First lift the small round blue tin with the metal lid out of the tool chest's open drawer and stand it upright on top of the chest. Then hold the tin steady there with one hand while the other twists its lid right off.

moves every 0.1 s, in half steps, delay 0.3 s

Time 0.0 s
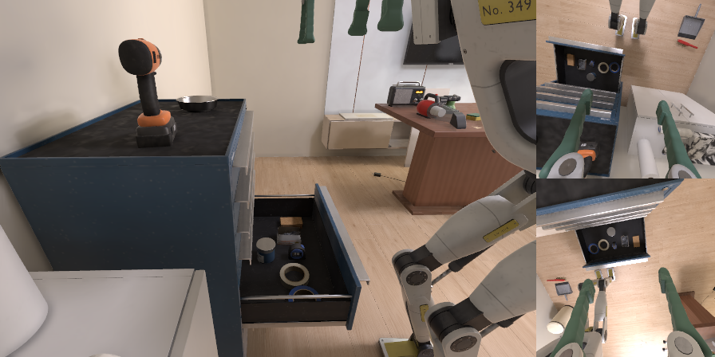C526 R529496486500600500498500600124e595408518 L542494374500600500503500400124e558413303

hold
R500518497494502503500
R500544497488504507500
R500572497479506511500
R498592496472508515500
R500602494469510518500
R500602492469510518500
R500598489471510517500
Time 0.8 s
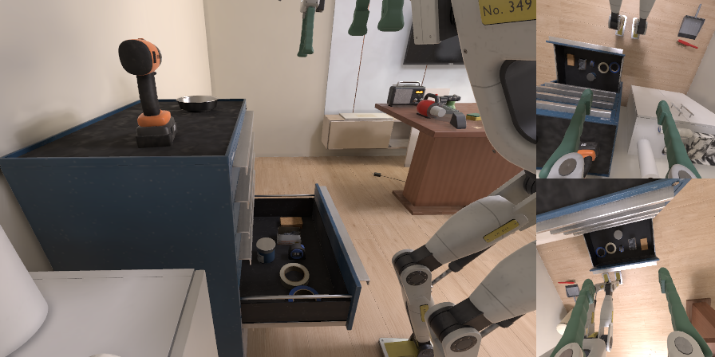C526 R529510484492599486502514599124e599423533 L542494374500600500502500400124e558413303

R498590490472508515500
R498584493475508515500
R500580494476508514500
R500578494479508513500
R498580493479508513500
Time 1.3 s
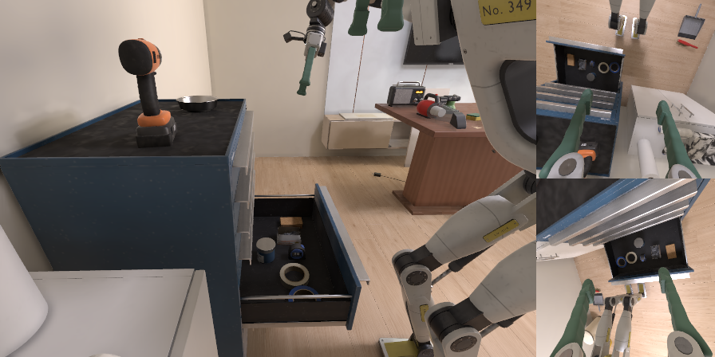C526 R528536482476589462506540591124e610458551 L542494374500600500502500400124e558413303

R495592490482506513500e549640497
R493602488482506513500e548626487
R490606485485506513500e539602482
R491608486492506512500e529590478
R487604485496504510500e516586474
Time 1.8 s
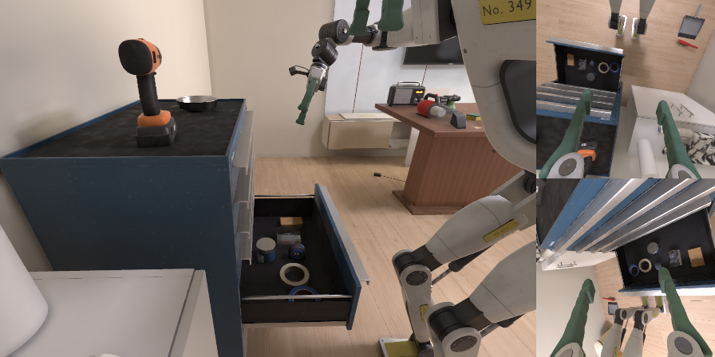C526 R527560480463577448505558581124e623494552 L542494374500600500502500400124e558413303

R485604484500502508500e509584470
R484606482504502507500
R482606481509502505500
R481604479513500504500
R479604478517498502500
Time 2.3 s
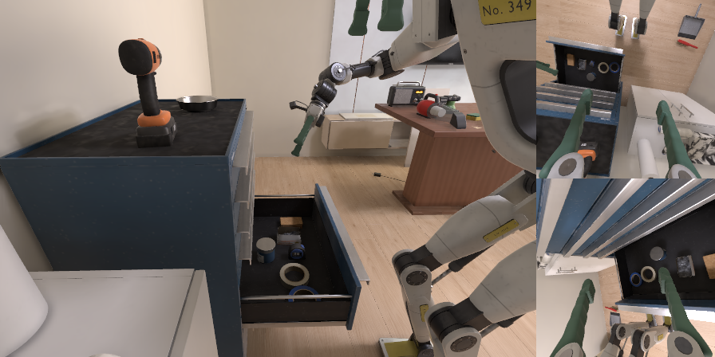C526 R524590475455571446502561579124e627519544 L542494374500600500502500400124e558413303

R478604477520498502500
R477604475523500502500
R475602477524500503500
R475602477527498503500
R474602478528498502500
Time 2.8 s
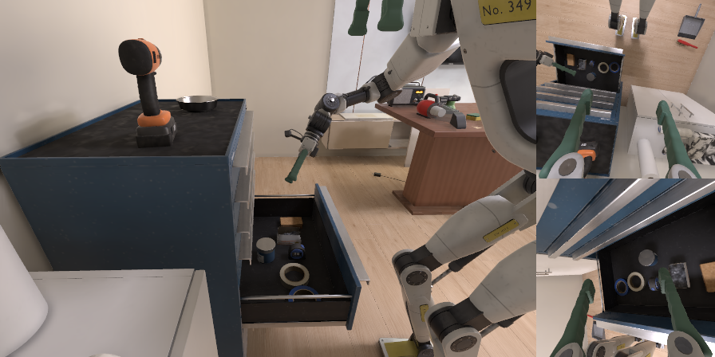C526 R518619468454577456499548587124e621539530 L542494374500600500502500400124e558413303

R472602477528498502500
R471602476530496503500
R471598478533496503500e461542431
R472590480533498503500e460534432
R475578482528500505500e461528433
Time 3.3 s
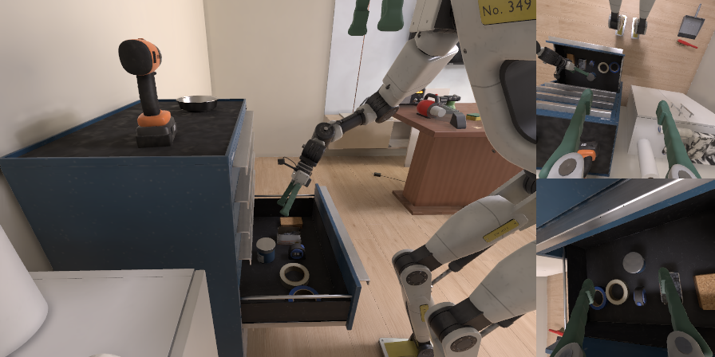C526 R510648462453585475494525597124e612555512 L542494374500600500502500400124e558413303

R481560488524500503500
R487542493517500502500
R491520497509500503500
hold
hold
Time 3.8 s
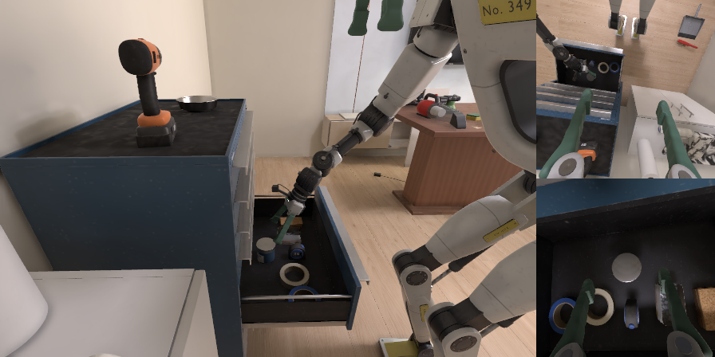C526 R505667457452587495492501600124e602561496 L542494374500600500502500400124e558413303

hold
R489522500500500500484
R479544499
R474552498
R473550499
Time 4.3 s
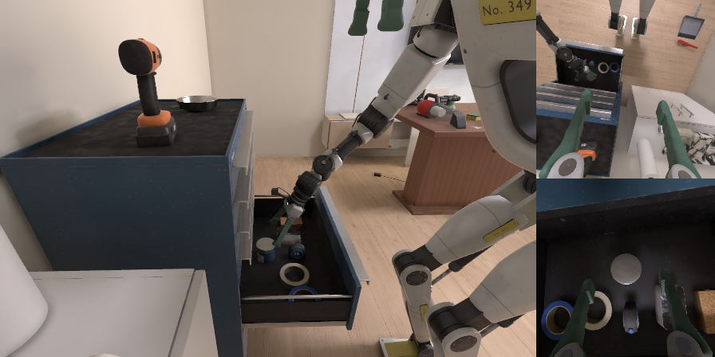C526 R503669457451587496492500600124e600562493 L542494374500600500502500400124e558413303

R476542499
R482534499
R486528498
R486524498
R493516499
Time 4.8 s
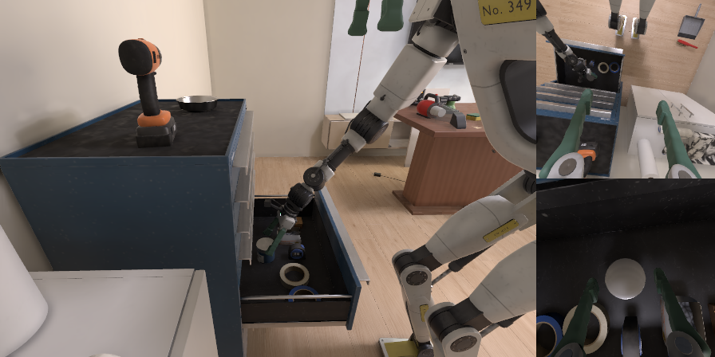C526 R497682457451587496491500600108e589563479 L542494374500600500502500400124e558413303

hold
hold
R499498501501500499460
R499500501501500499460
R499500499500500500460
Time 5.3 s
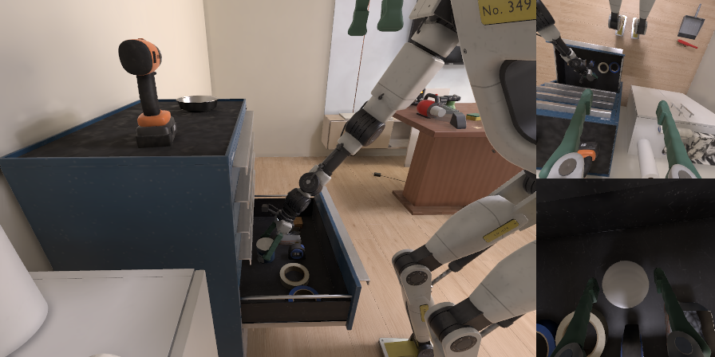C526 R495685456451587496492500600108e584562473 L542494374500600500502500400124e558413303

R501500499500500500460
R500500500500500500460
R499500501500500500490
R499500501500500500490
R500500500500500500490
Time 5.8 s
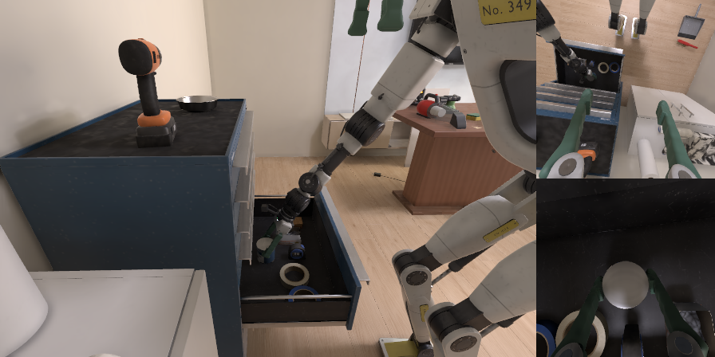C526 R495685456451587496491500600078e584562473 L542494374500600500502500400124e558413303

hold
hold
hold
hold
R506480500 L481510518507492498488e500500500
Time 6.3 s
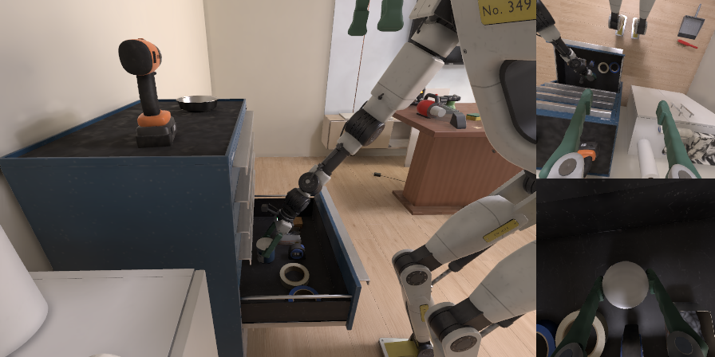C526 R495685457451587496492500600078e584561473 L542494374500600500502500400124e558413303

R511458500 L463520537514484497500e499502499
R514442502 L453526547518478495500e491510497
R516430501 L451526547521476495500e478528491
R517422499499496501500 L448528547524474495500
R517418497499492501500e533484570 L445530550525472496500
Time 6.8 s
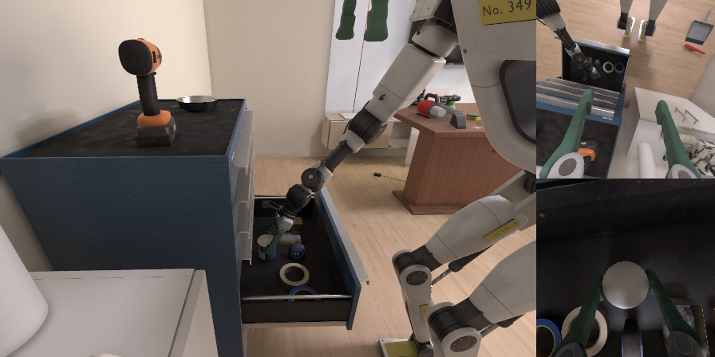C526 R497678457452587496492499600078e592562483 L535498380502600508513508401112e558414304

R514414497499488501500 L444530551525472496500
R514414494499484499500 L444530554525472493500
R512412493499480499500 L441532554525470493500
R511410491499474501500 L440534553525470493500
R511410491499470501500 L441536552525470493500
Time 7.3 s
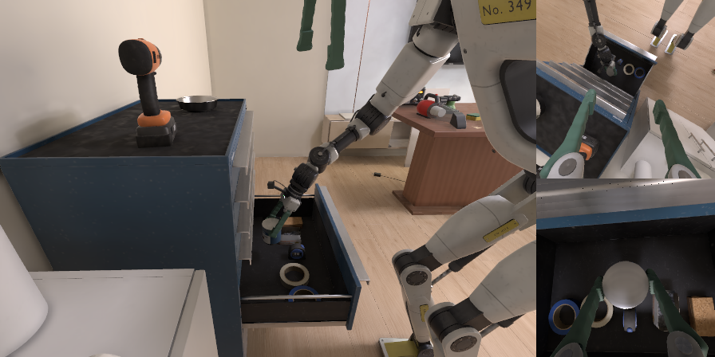C526 R502655456452587492483500599078e601558502 L521506394503595530538527411112e548427302

R510408490500468500500e487462549 L440536553524470495500
R507406490499468499500e477460545 L440536553524470495500
R507406490499468499500e474460539 L439538550522470494500
R508406491499470499500e473460535 L441540546522468494500
R507402490499470499500e468458531 L442540544522468494500
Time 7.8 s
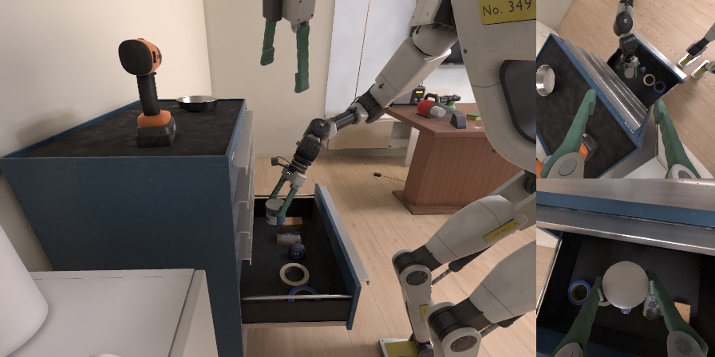C526 R505630454455587480458499591078e601549515 L504515408498586550562540433112e540444303

R505402491499472499500e464458527 L445540541522468494500
R503402491499476499500e461458521 L446540537522468494500
R500400492499478499500e457458517 L447540533522468494500
R498398493500482500500e450444521 L450540530520468494500
R496398493499484499500e444424530 L454540526520468494500
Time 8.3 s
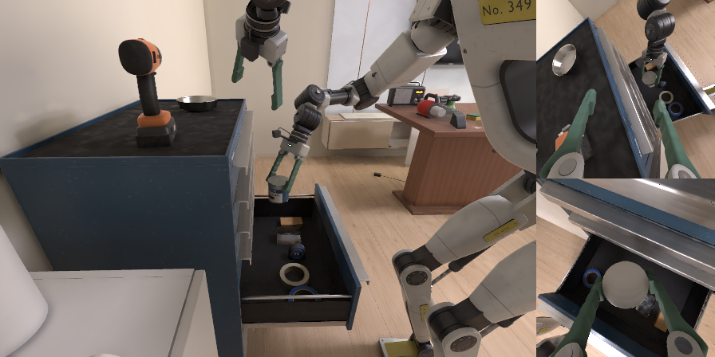C526 R507604452462587469436500577078e593538523 L489526420487576564581545462112e535462305

R494396495499486499500e445408533 L460536523521466495500
R491396497499490499500e449404529 L465534514518466495500e504570493
R490398496499494499500e455414518 L472532509518468495500
R487398496e459434506 L479530505518468495500
R484396499 L484528502518466498500
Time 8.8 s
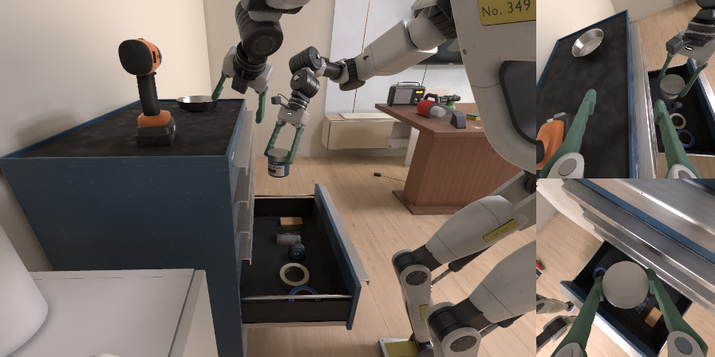C526 R506577451466587464426499568078e580518531 L477537426471565570590543496112e534480305

R482396499499502499500 L491522497517468499500
R481400496e462432497 L500520492517470499500
R479404496500504500500e466412501 L507512487517470499500
R477404498500506500500e472408501 L512508487517470502500
R466410495500508500500e469416490 L518502487519470504500
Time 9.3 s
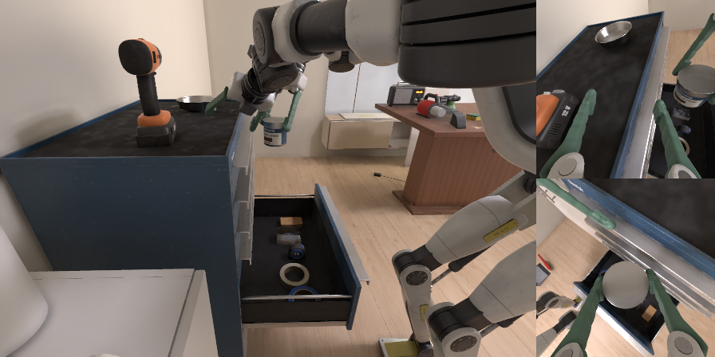C526 R503550450467587464426500567078e570501531 L473544426452555569587538530112e536495301

R443422493500514500500e461422477 L528500488519470504500
R422440487500520500500e454426465 L532488492520470502500
R405466485500526500500e450434454 L534484499523470502500
R398486484500530503500e453440448 L531476510524472501500
R399502485500530503500e457444449 L529476522525472496500
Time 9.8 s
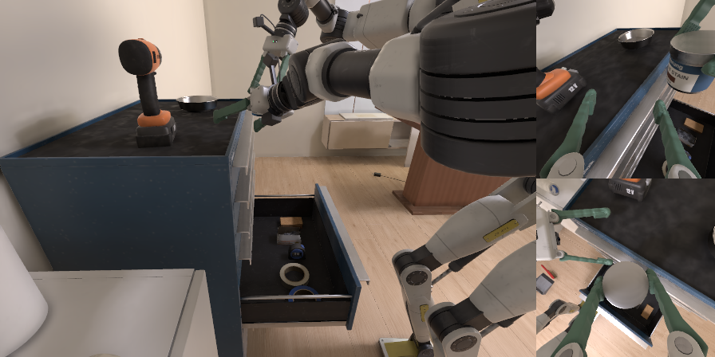C526 R490528449464587468434500575078e560479527 L479544423433543561574532560112e540507297

R413512487500524503500e463458452 L522478529525472493500e499520548
R435520491500518503500e470486459 L515484533525474493500e498506558
R452520493500512503500 L501478537525476496500
R476540497500506500500 L494498536521480495500
R489532498499504501500 L488494530517486497500
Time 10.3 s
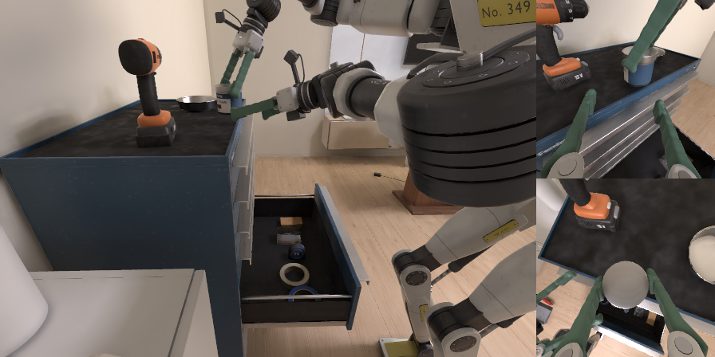C526 R465528445457587477453500589078e549466513 L486537428420532550556512582112e541513307

R496516499
R500502500 L500500503503498500500
L500500497
hold
hold
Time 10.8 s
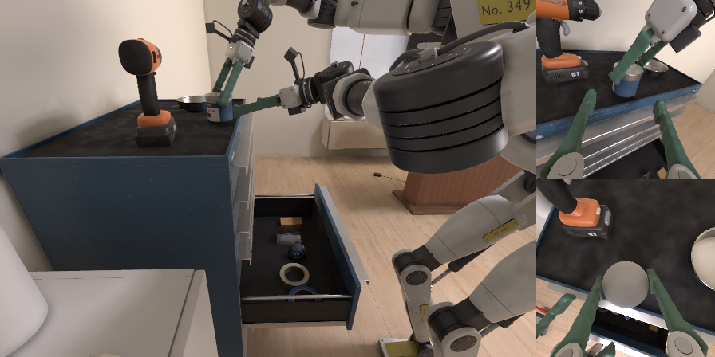C526 R461534445456587479457500590078e547470511 L484536434415529544546500589112e542513316

hold
hold
hold
R501502499
R501506499
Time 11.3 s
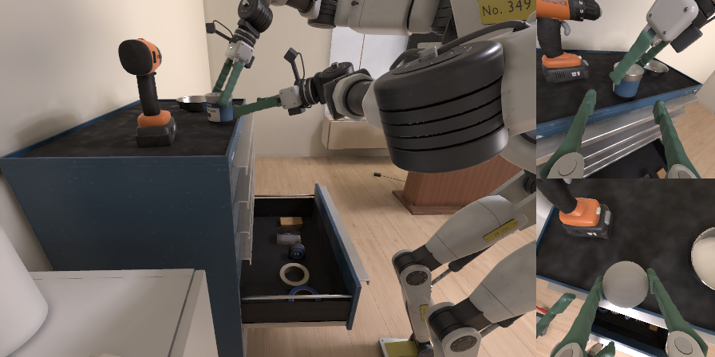C526 R461535445456587479457500590078e547470511 L484536434415529544546500589112e541513316

R500510500
R500510500
R500510500
R500508500
R500498500
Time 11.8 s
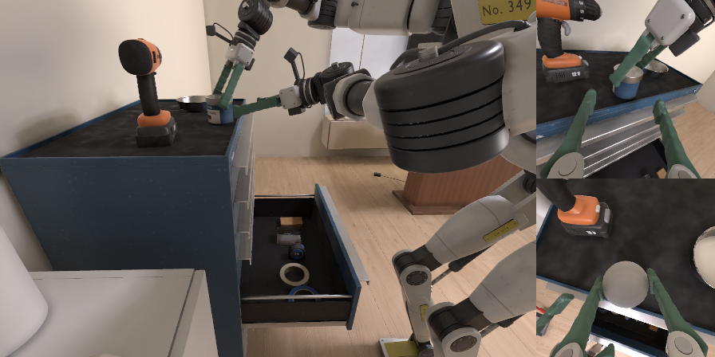C526 R461537445456587479457500590078e547471512 L484536434415529544546500589112e541513316

hold
R500498500
hold
hold
hold
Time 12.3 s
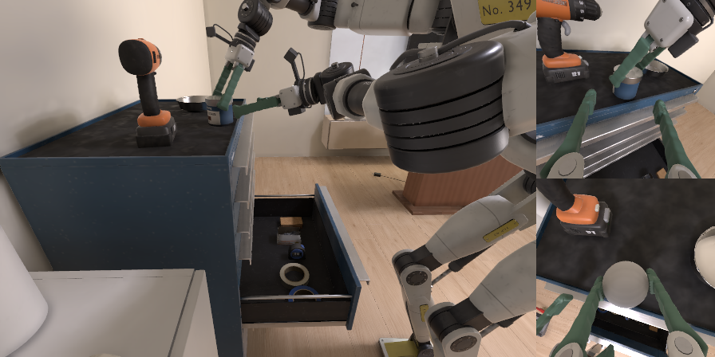C526 R461537445456587479457500590078e547471511 L484536434415529544546500589112e541513316

R500500500500500500516
hold
hold
hold
L500500500500500500496
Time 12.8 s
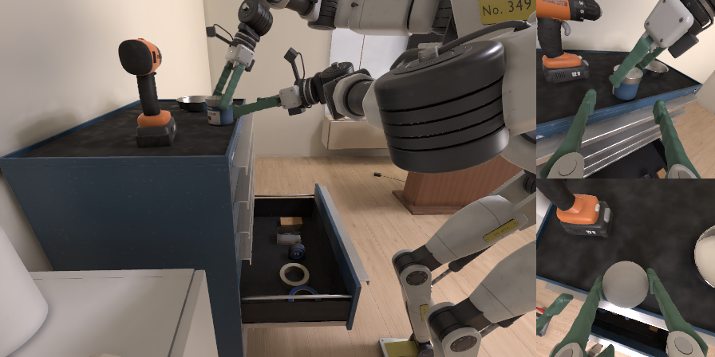C526 R461537444456587479457500590084e547471512 L484536434415529544546500589112e541513316

R500500500505500491500 L493502502
R501498501511498477500e473464447 L486506506
R503494500515498470500e462440421 L480510506e502506510
R504492498517500467500e461430401 L476510508
R504494501517502467500e464438389 L476512511
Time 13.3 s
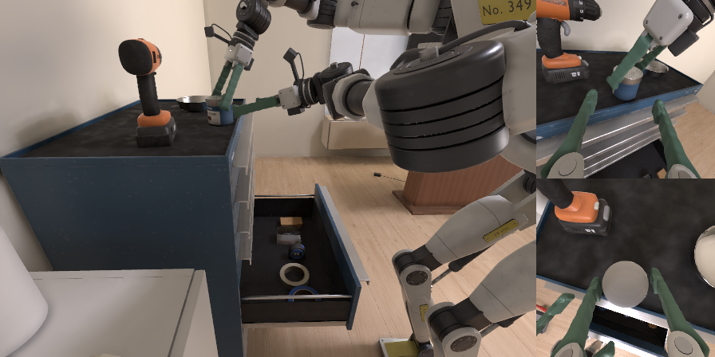C526 R462537445463591481456500590094e544468506 L483537435415529544546500589108e542513317

R501488501516502471500e472442386 L472504515
R506496503513500474500e476462379 L472512515
R501494501511500480500 L472508515
R503498500511500483500 L474508516
R501496501508500486500 L469506518
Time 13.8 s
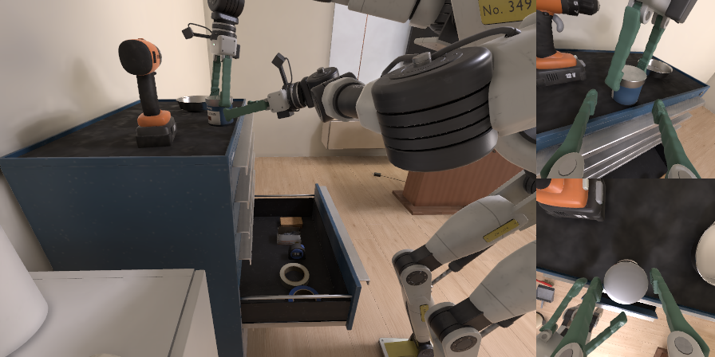C526 R463535445491599494456501590094e536453477 L476540438415529544546500589108e542515321

R499492499505500494500 L458512524
L447518527
L451518529
R499502504 L460514523
L476508511
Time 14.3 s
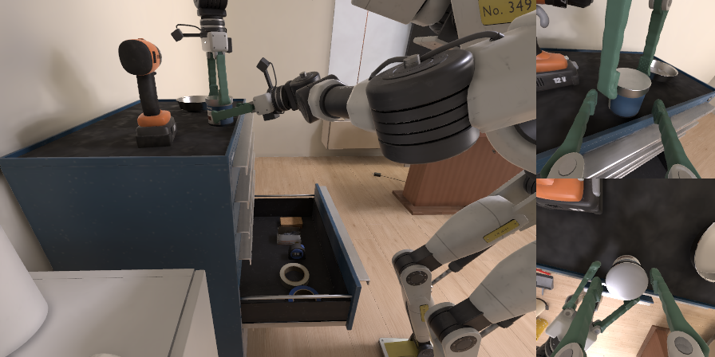C526 R463533445500600500456500590094e534452458 L465543444415529544546500589108e544515329

hold
hold
L503500500500500500460
L501500501500500500460
L500500500500500500460
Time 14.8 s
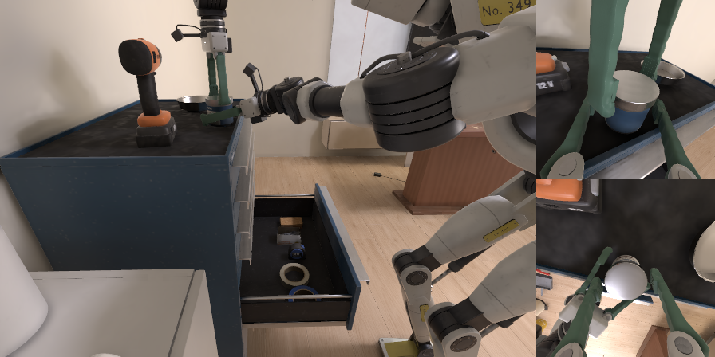C526 R463533445500600500456500590094e534452458 L459545447415529544546500589108e545514335

L499500499500500500460
L500500500500500500460
L500500500500500500460
L500500500500500500490
L500500500500500500490
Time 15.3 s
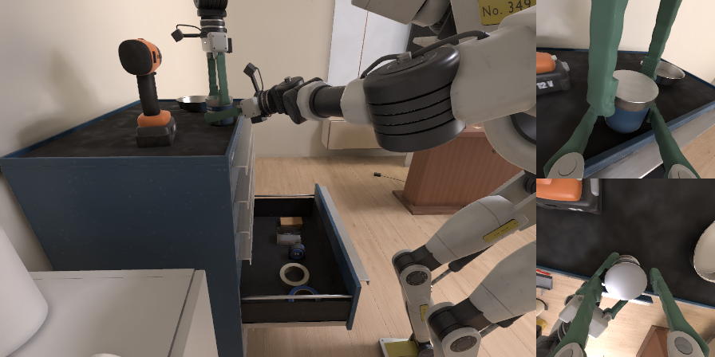C526 R463533445500600500456500590094e534452458 L460545447415529544546500589071e545514334

L500500500500500500490
hold
hold
hold
hold
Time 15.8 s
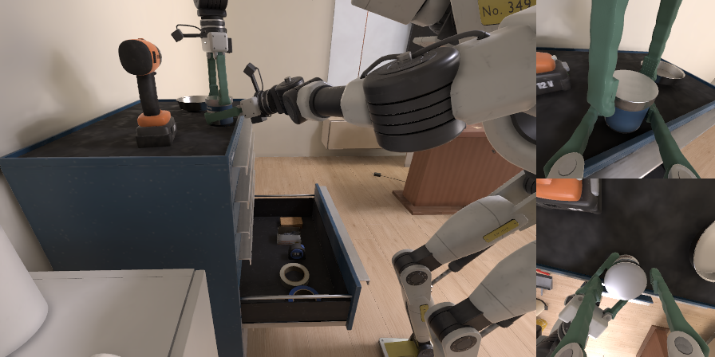C526 R463533445500600500456500590094e534452458 L460545447415529545546500589071e545514334

R500500500500500500460
R500500500500500500460
R500500500500500500460
R500500500500500500460
R500500500500500500460
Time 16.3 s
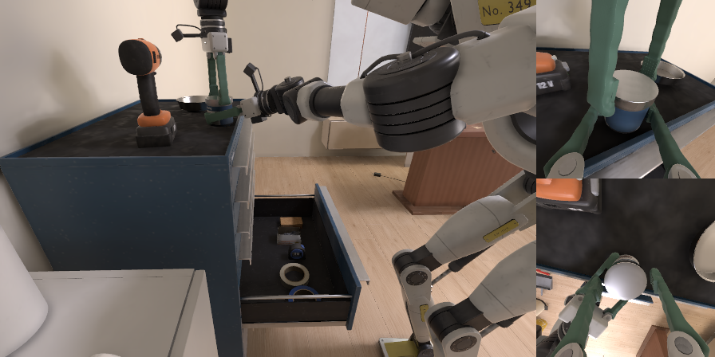C526 R463533445500600500456500590090e534452458 L460545447415529545546500589071e545514334

R500500500500500500490
R500500500500500500490
R500500500500500500490
R500500500500486500500e503490503
R500500500500460500500
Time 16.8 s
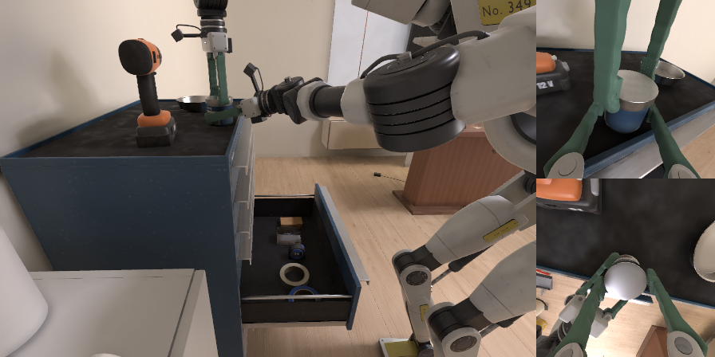C526 R463533445500600500456500590078e534452458 L460545447415529545546500589071e545514334

R501500501500428500500
R501500501500400500500e509472508
R500500500500386500500
R501500499500386500500
R500500500500390500500
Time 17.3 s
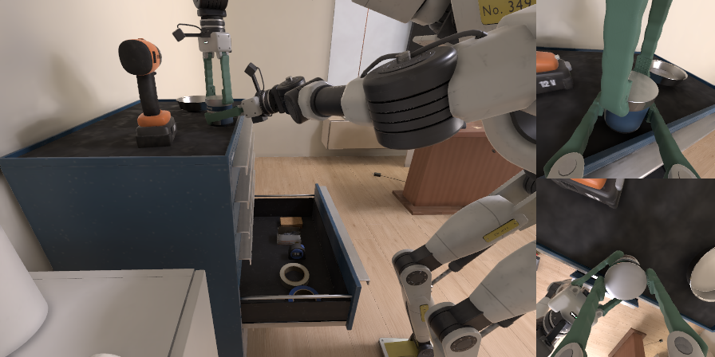C526 R463533445500600500421500561078e535448459 L459545447414529542544500590071e545514336

R500500500500390500500
R500500500500394500500
R500500500500400500500
R500502500500404500500
R500502500500406500500
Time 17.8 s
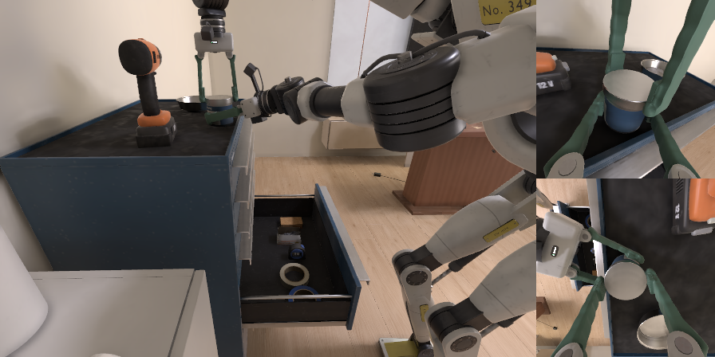C526 R463533445500600500407500462078e537441460 L460545447415529544546500589071e545514334

R500502500500406500500
R500502500499404501500
R500502500499404501500
R500502500500406500500
R500502500500406500500
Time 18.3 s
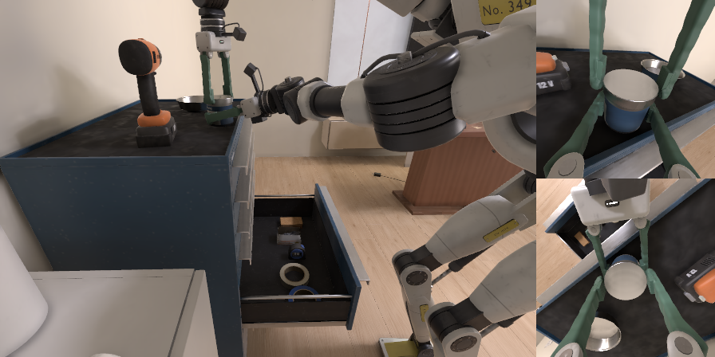C526 R463533445500600500473500404078e538439460 L460545447415529544546500589071e545514335

R500502500500406500500
R500502500499406499500
R500500500499412499500
R500496500500444500500
R500494500e499504504
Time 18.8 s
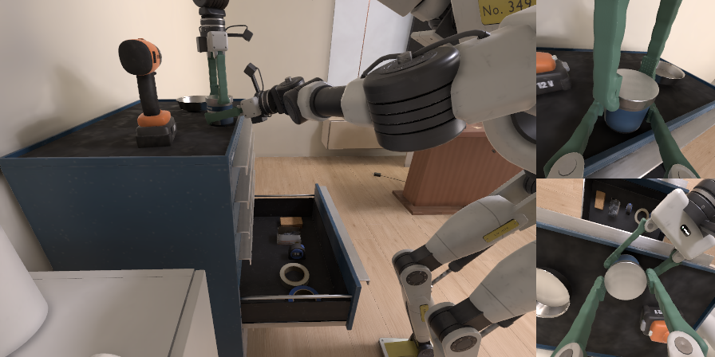C526 R463533445500600500558500419078e538439460 L460545447415529544546500589071e545514334

R500494500
hold
R500498500500500500500
hold
R500496500
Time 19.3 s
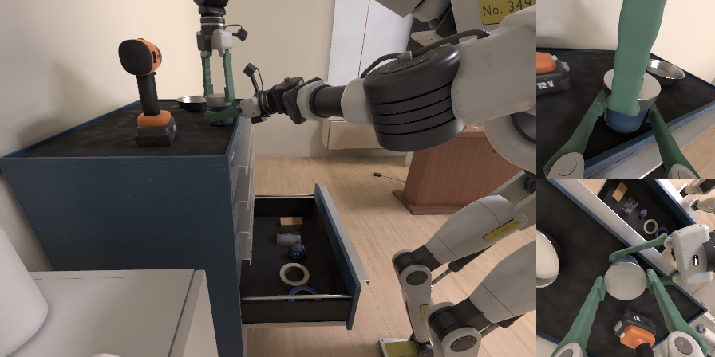C526 R463532445500600500576500436078e538440460 L459545447415529544546500589071e545514334

R500486500
R499476501500502500500e500500494
R499476510500510500500e496510496
R499482518500518500500e496510502 L500500500500500500535
R499490527500526500500e496510507
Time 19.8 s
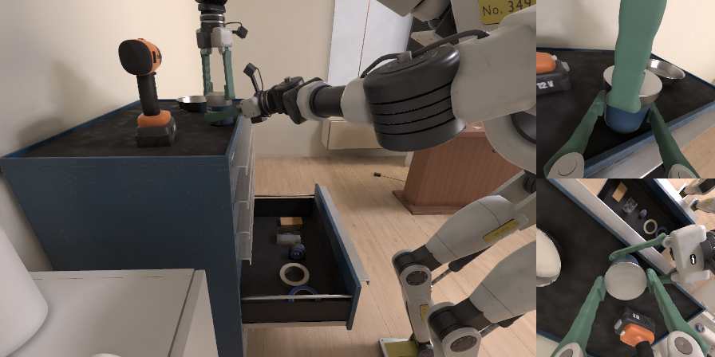C526 R463529445500600500576500435078e538439460 L460545447415529544546500589071e545514334

R500498535500534500500e496510513
R498502540500536500500
R497500538500536500500
R498498537501538499500
R498500537501538499500
